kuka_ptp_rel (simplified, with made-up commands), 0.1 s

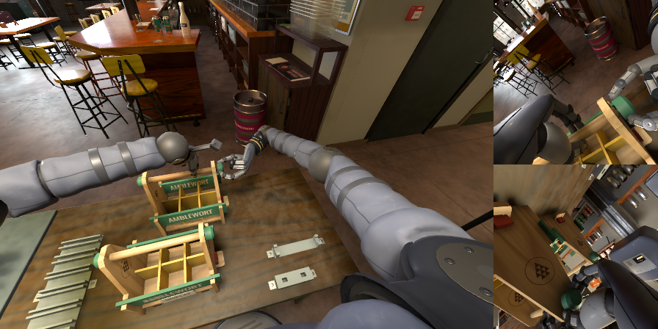R joints 65 24 -78 33 150 -106 146, 578 -111 241, 14 99 0, -95 13 -27, 30, tips 14 24 125, 24 69 126, 6 69 125, -10 42 56, -22 42 51. L joints 88 17 -98 91 51 -69 77, 593 -17 247, 0 0 -100, -99 14 0, 13, tips 15 -31 124, 24 -58 125, 7 -59 125, -10 -43 56, -22 -42 51. Torso joints 828. Base. Camera 126 -29 721, 65 -26 -72, -37 -93 0

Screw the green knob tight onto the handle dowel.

R: PTP_REL {A1 0.03, A2 -0.13, A3 -0.01, A4 -0.21, A5 -0.02, A6 -0.06, A7 -0.03}
R: GRIP(35.5)
R: SET_thumb({thumb_x -0.1, thumb_y -1.4, thumb_z 0.1})
R: SET_index({index_x 0.0, index_y 1.6, index_z 0.1})
R: SET_middle({middle_x 0.0, middle_y 1.6, middle_z 0.1})
L: GRIP(0.0)
